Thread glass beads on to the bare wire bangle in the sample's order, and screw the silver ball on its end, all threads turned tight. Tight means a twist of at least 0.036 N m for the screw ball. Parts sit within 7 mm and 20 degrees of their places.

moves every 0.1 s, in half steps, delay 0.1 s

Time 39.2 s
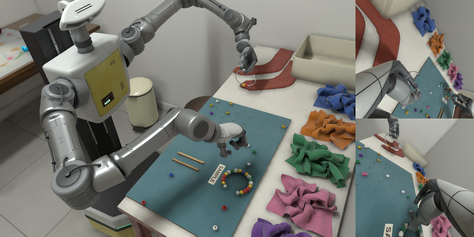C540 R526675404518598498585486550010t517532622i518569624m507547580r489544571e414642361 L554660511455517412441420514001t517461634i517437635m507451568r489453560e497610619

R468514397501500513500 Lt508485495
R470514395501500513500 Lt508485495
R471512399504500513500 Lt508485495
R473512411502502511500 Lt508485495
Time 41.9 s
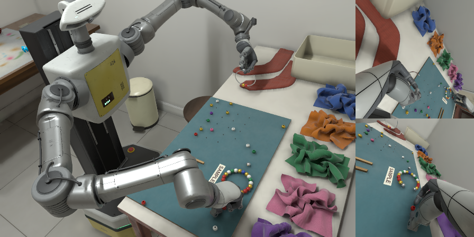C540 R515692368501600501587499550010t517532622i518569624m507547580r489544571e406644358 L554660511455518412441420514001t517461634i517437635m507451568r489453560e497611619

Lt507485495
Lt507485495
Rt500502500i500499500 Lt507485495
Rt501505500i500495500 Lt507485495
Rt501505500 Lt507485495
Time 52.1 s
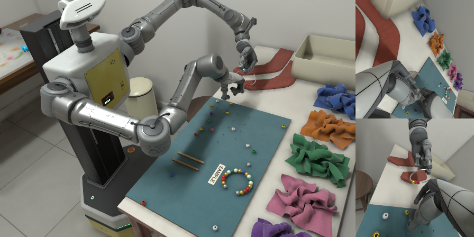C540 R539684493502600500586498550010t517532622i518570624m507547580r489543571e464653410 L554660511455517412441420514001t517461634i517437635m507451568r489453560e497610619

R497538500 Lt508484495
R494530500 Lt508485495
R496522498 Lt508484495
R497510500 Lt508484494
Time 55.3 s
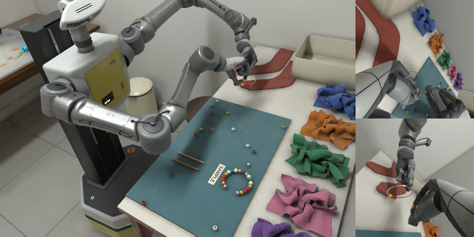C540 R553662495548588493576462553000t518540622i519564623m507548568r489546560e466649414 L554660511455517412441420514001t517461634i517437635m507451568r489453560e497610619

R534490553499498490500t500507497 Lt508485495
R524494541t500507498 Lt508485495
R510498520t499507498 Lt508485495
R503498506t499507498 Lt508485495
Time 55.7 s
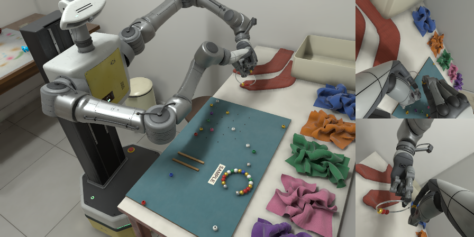C540 R561660505553585492574459554000t518540622i519564623m507548568r489546560e469649423 L554661511455517412442420514001t517461634i517437635m507451568r489453560e497610619

Rt499507497 Lt508485495
Rt499507497 Lt508485495
R497500500t499507497 Lt508485495
R501506499t499507498e501496501 Lt508485495
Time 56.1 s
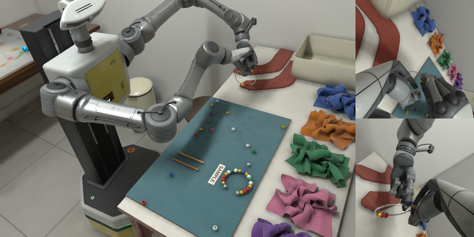C540 R561660505553584492573459554000t518540622i519564623m507548568r489546560e469649423 L554660511455517412441420514001t517461634i517437635m507451568r489453560e497610619

R506514497501502501500t499507498e501500504 Lt508485495
R506516497t499507498e501506507 Lt508485495
R504512499501500501500t499507497e501508507 Lt508485495
R504510499t499507497e501508507 Lt508485495
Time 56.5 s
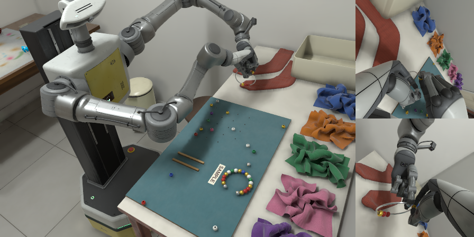C540 R563663505552585493574459553000t518540622i519564623m507548568r489546560e469650423 L554660511455517412441420514001t517461634i517437635m507451568r489453560e497610619

R504508499t499507497e501508507 Lt508485495
R501504499t499507497 Lt508485495
Rt499507498 Lt508485495
Rt499507498 Lt508485495
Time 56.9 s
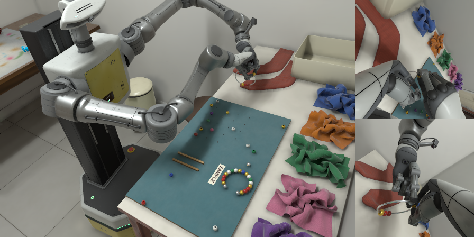C540 R564665505552585493574459553000t518540622i519564623m507548568r489546560e469651424 L554661511455517412442420514001t517461634i517437635m507451568r489453560e497610619

Rt499507498 Lt508485495
Rt499505498i501494498 Lt508485495
Rt500502499i501498499 Lt508485495
Rt500499500i500501500 Lt508485495
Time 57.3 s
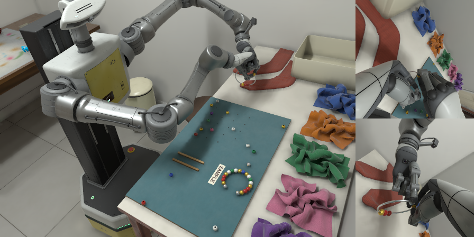C540 R564665505552585493574459553000t518540622i519564623m507548568r489546560e469651424 L554660511455517412441420514001t517461634i517437635m507451568r489453560e497610619

Lt508485495
Rt500499500 Lt508485495
Ri500501500 Lt508485495
Rt500497500i500503500 Lt508485495
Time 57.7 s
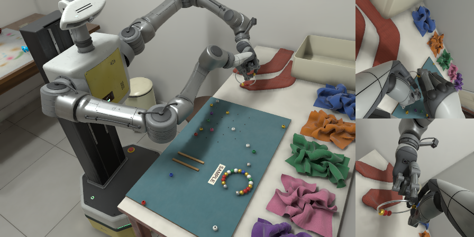C540 R564665505552585493574459553002t518538622i519565623m507548568r489546560e469651424 L554660511455517412441420514001t517461634i517437635m507451568r489453560e497610619

Rt499493500i499505500m500499503r500499503 Lt508485495
Rt499494500m500499506r500499506 Lt508485495
Ri499501500m500500506r500499506 Lt508485495
Rm499500507r500499506 Lt508485495
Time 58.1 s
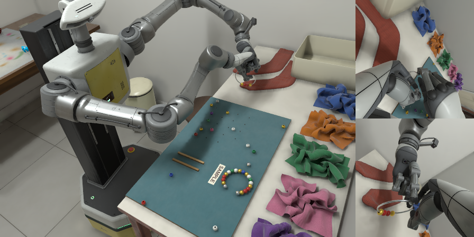C540 R564665505552585493574459553010t517533622i518570623m507547572r489545565e469651424 L554660511455517412442420514001t517461634i517437635m507451568r489453560e497610619

R490488498i500499500m499500506r500498505 Lt508485495
R483476496499498501500m500500502 Lt508485495
R471476477m500500502r500499502 Lt508485495
R461484454499498501500m500500502 Lt508485495
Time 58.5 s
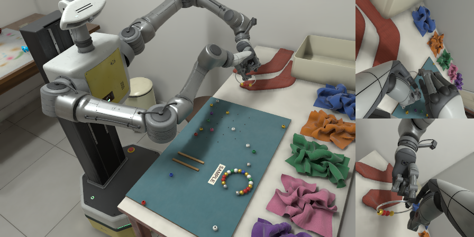C540 R562662504552585493574460554010t517532622i518570624m507547578r489543570e469649421 L554660511455517412442420514001t517461634i517437635m507451568r489453560e497610619

R455502427500496506500 Lt508485495
R453514413499492511500 Lt508485495
R455526406499488520500e458486409 Lt508485495
R459532407500486527500 Lt508485495
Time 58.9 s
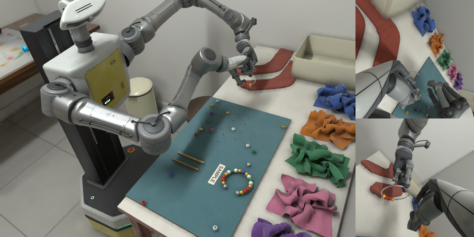C540 R553664489548588494574464557010t517532622i518570624m507547580r490543571e461649403 L554660511455517412442420514001t517461634i517437635m507451568r489453560e497610619

R462534410500484533500 Lt508485495
R462536413500482535500 Lt508485495
R463536415500480535500 Lt508485495
R463536415501480534500 Lt508485495
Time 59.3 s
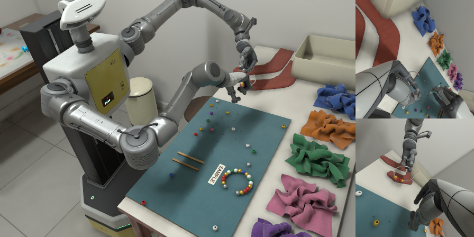C540 R544672471527596499573480566010t517532622i518570624m507547580r490543571e453643389 L554660511455517412442420514001t517461634i517437635m507451568r489453560e497610619

R467532422501482531500 Lt508485495
R471528432500486527500 Lt508485495
R477522448499488523500 Lt508485495
R481516461499490517500 Lt508485495
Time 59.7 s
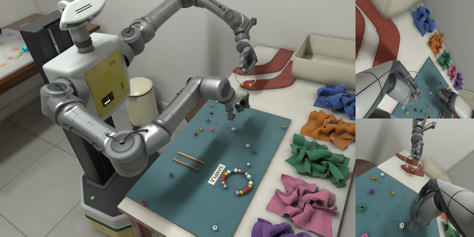C540 R537679456507600501567494574010t517532622i518570624m507547580r490543571e447640383 L554660511455517412441420514001t517461634i517437635m507451568r489453560e497610619

R488506478 Lt508485495
R495500491 Lt508485495
Lt508485495
Lt508485495
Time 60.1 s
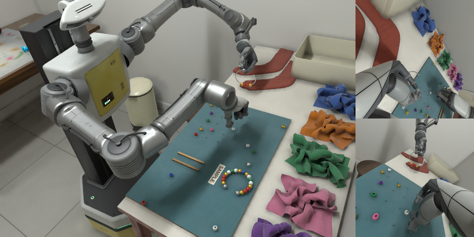C540 R535681452502600501564498577010t517532622i518570624m507547580r490543571e447640382 L554660511455517412441420514001t517461634i517437635m507451568r489453560e497610619

R497502500 Lt508485495
R497518500 Lt508485495
R497534500 Lt508485495
R499542501 Lt508485495
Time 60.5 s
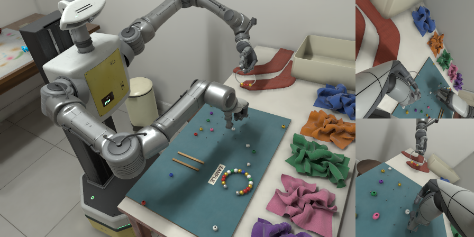C540 R535685452501600501564498577010t517532622i518570624m507547580r490543571e447642383 L554660511455517412441420514001t517461634i517437635m507451568r489453560e497610619

R499538501500500500500 Lt508485495
R496530501 Lt508485495
R497524500 Lt508485495
R497512500 Lt508485495
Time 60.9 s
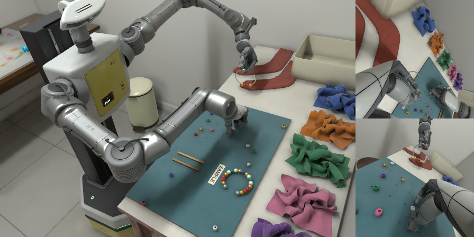C540 R535692453501600501564498577010t517532622i518570624m507547580r490543571e447646383 L554660511455517412441420514001t517461634i517437635m507451568r489453560e497610619

R497502500 Lt507485495
Lt507485495
Lt507485495
Rt500501500 Lt507485495
Rt501505500i501496500 Lt507485495
Lt507485495
Rt501505500 Lt507485495
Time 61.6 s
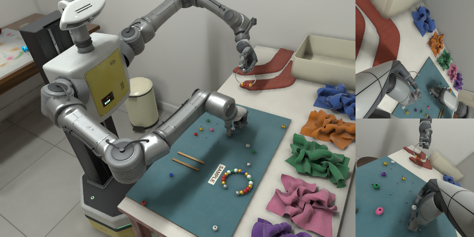C540 R535692453501600501564498577007t517534622i518568623m507547580r490543571e446647383 L554660511455517412441420514001t517461634i517437635m507451568r489453560e497610619

Rt501505500i500496500 Lt507485495
Rt501505500i500496500 Lt507485495
Rt501505500i500496500 Lt507485495
Rt500501499i500498499 Lt507485495
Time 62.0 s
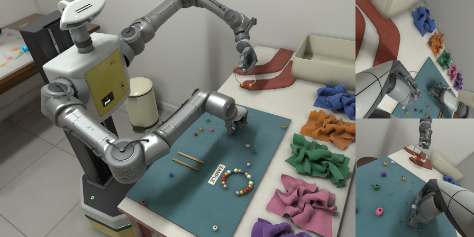C540 R535692453501600501564498577001t518539623i519566624m507547580r490543571e447647383 L554660511455517412441420514001t517461634i517437635m507451568r489453560e497610619

Rt500503498i501495498m500500498r500500498 Lt507485495
Rt500506497i501492496m500500496r500500497 Lt507485495
Rt500507498r500500497 Lt507485495
R497494500t500507498m500500497r500500497 Lt507485495
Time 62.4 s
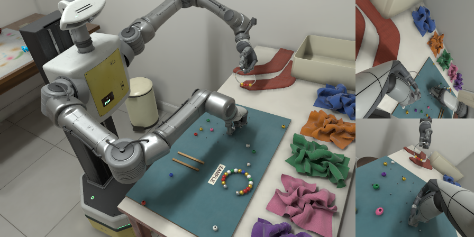C540 R535692453501600501564498577000t518540622i519564623m507547577r490543569e446647383 L554661511455517412442420514001t517461634i517437635m507451568r489453560e497610619

R497484500t500507498i501494498m500500497r500500497 Lt507485495
R499470499t500507498m500500497r500500497 Lt507485495
R499458501t500507498m500500497r500500497e504472502 Lt507485495
R503444516500504494500t500507498i501493497m500500497r500501497 Lt507485495
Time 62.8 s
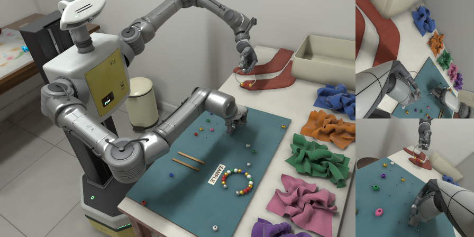C540 R535688453501600501564498577000t518541622i519564623m507547573r490543565e447643383 L554660511455517412442420514001t517461634i517437635m507451568r489453560e497610619

R511434536499508487500 Lt507485495
R520436558500512479500t500507497i501492497m500500497r500501498 Lt507485495
R529444576500516470500t500507497m500501497r500501498 Lt507485495
R533454587502518466500t500507497 Lt507485495
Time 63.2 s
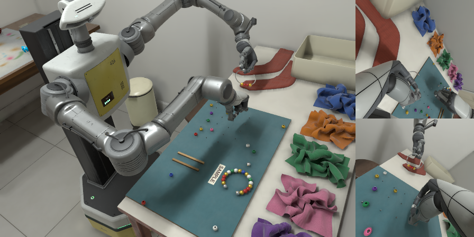C540 R539676461512599500569491572000t518541622i519564623m507547570r490544562e451639387 L554660511455517412441420514001t517461634i517437635m507451568r489453560e497610619

R532456589502518466500t500507498r499501499 Lt507485495
R532456592500520465500t500507498m500501499r499502499 Lt507485495
R534458594500520465500t500507498 Lt507485495
R537464594500518467500t500507497 Lt507485495
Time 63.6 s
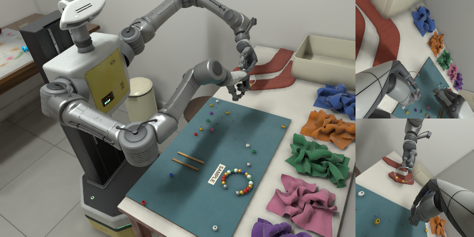C540 R548667480535594497574474562000t518541622i519564623m507549568r489546560e459643399 L554660511455517412442420514001t517461634i517437635m507451568r489453560e497610619

R538468592500516470500t500507497 Lt507485495
R538478587500510479500t500507497 Lt507485495
R537488574499506487500t500507498 Lt507485495
R531494555t500507498e522500563 Lt507485495
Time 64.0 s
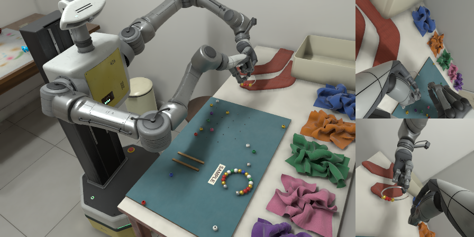C540 R557661499550587493574462555000t518541622i519564623m507549567r489547560e468646417 L554661511455517412442420514001t517461634i517437635m507451568r489453560e497610619

R522496539t500507498e513498545 Lt507485495
R510498520t500507497e506496522 Lt507485495
Rt500507497 Lt507485495
R499498499501500499500t500507497 Lt507485495
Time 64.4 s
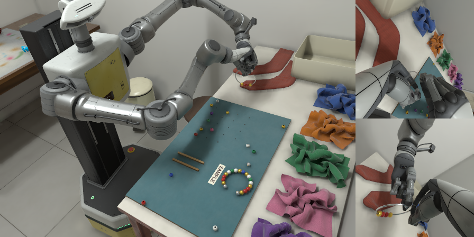C540 R561661506551586492574461555000t518541622i519564623m507549567r489547560e470645422 L554661511455517412442420514001t517461634i517437635m507451568r489453560e497611619

Rt500507498 Lt507485495
Rt500507498 Lt507485495
R500504497t500507498 Lt507485495
R503512494501502499500t500507497 Lt507485495
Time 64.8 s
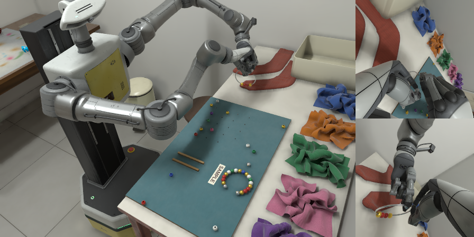C540 R561661506551586493574460554000t518541622i519564623m507549567r489547560e470646422 L554660511455517412441420514001t517461634i517437635m507451568r489453560e497611619

R505516493t500507497 Lt507485495
R504514496t500507497 Lt507485495
R504510499t499507498 Lt507485495
R504508499t499507498 Lt507485495
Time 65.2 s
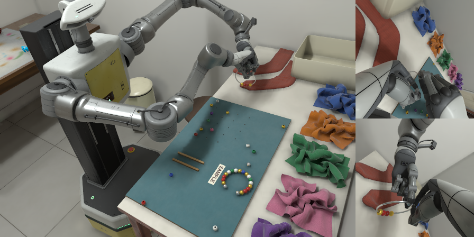C540 R563664505551585493574460554000t518541622i519564623m507549567r489547560e470648423 L554660511455517412442420514001t517461634i517437635m507451568r489453560e497611619

R501504499t499507498 Lt507485495
Rt499507497 Lt507485495
Rt499507497 Lt507485495
Rt499507497 Lt507485495
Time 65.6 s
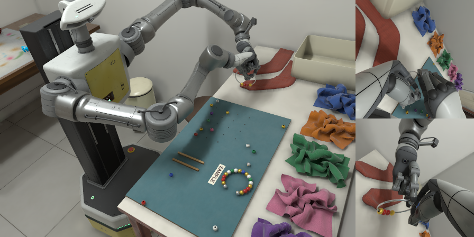C540 R564665505551585493574460553000t518541622i519564623m507549567r489547560e470649423 L554660511455517412442420514001t517461634i517437635m507451568r489453560e497611619

Rt499506498i501494498 Lt507485495
Rt500502499i501498499 Lt507485495
Rt500499500i500500499 Lt507485495
Ri500501500 Lt507485495
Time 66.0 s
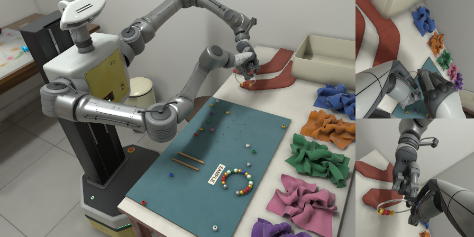C540 R564665505551585493574460554001t518540622i519565624m507549567r489547560e470649423 L554660511455517412442420514001t517461634i517437635m507451568r489453560e497611619

Rt500499500 Lt507485495
Ri500501500 Lt507485495
Rt500498500i500502500 Lt507485495
Rt499493500i499505500m500499503r500499503 Lt507485495
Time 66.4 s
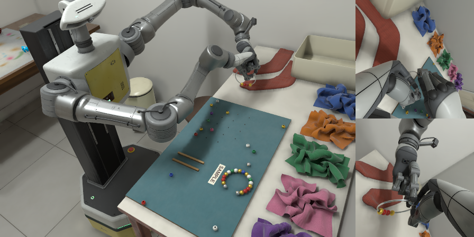C540 R564665505551585493574460554003t518538622i519566624m507549567r489547560e470649423 L554660511455517412442420514001t517461634i517437635m507451568r489453560e497611619

Rt499494500m500499506r500499505 Lt507485495
Ri499502500m500499506r500499506 Lt507485495
R496496498i500499500m500500507r500499506 Lt507485495
R490486498i500499500m500500506r501499505 Lt507485495
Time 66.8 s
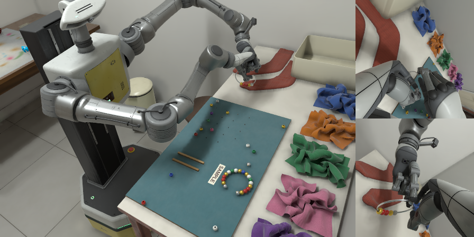C540 R564665505551585493574460554010t517533622i518570624m507548573r489546566e470649423 L554660511455517412442420514001t517461634i517437635m507451568r489453560e497611619

R483476496m500499505r501498504 Lt507485495
R471478477 Lt507485495
R460486453m500500502r500499502 Lt507485495
R447502432500504506500 Lt507485495
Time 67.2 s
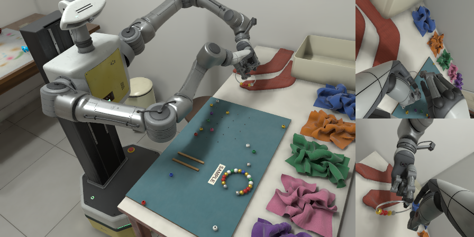C540 R560662502552585493574460554009t517532622i518570624m507547579r490544571e468648417 L554660511455517412442420514001t517461634i517437635m507451568r489453560e497611619

R436514423502506511500e467506425 Lt507485495
R427526429505506520500 Lt507485495
R418532437506508527500 Lt507485495
R415536445507510531500 Lt507485495
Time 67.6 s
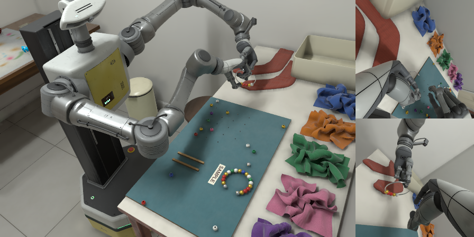C540 R546665488543590493580465550010t517532622i518570624m507547580r489543572e460650402 L554660511455517412441420514001t517461634i517437635m507451568r489453560e497610619

R415538448508512533500 Lt507485495
R413538449508512533500 Lt507485495
R413538449507512534500e463504450 Lt507485495
R420536451507512531500e463502453 Lt507485495
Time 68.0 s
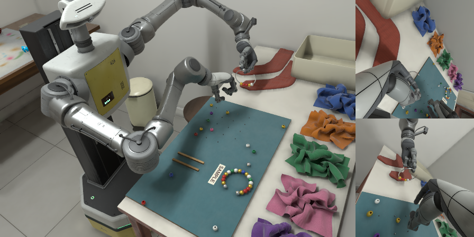C540 R527674477522597497589481541010t517532622i518570624m507547580r489543572e452652391 L554660511455517412442420514001t517461634i517437635m507451568r489453560e497610619

R430530458506510527500 Lt507485495
R444524468505508523500 Lt507485495
R459518475503506519500 Lt507485495
R475510485 Lt507485495
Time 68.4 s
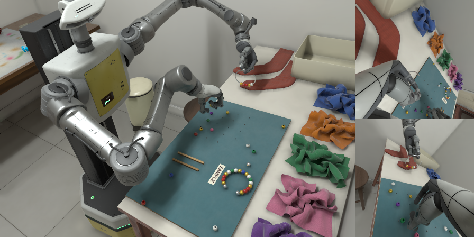C540 R513680469505600500594495535010t517532622i518570624m507547580r489543572e446654384 L554660511455517412441420514001t517461634i517437635m507451568r489453560e497610619

Lt507485495
Lt507485495
Lt507485495
R497500500 Lt507485495
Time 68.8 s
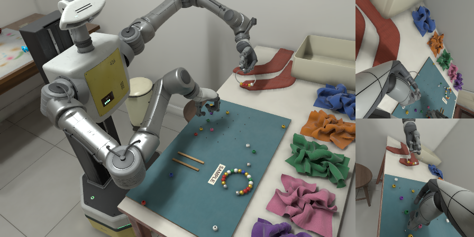C540 R511681468502600500594498534010t517532622i518570624m507547580r489543572e445654383 L554660511455517412442420514001t517461634i517437635m507451568r489453560e497610619

R499516501 Lt507485495
R499534501 Lt507485495
R499542501 Lt507485495
R497538503500500500500 Lt507485495
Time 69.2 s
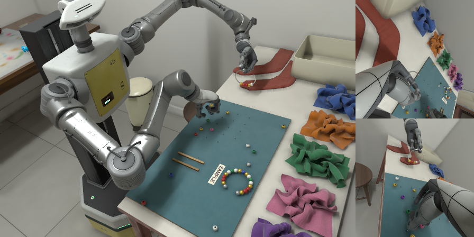C540 R512686468502600500594498534010t517532622i518570624m507547580r489543572e444658384 L554660511455517412442420514001t517461634i517437635m507451568r489453560e497610619

R496530501 Lt507485495
R497522500 Lt507485495
R499512499 Lt507485495
R499504499 Lt507485495
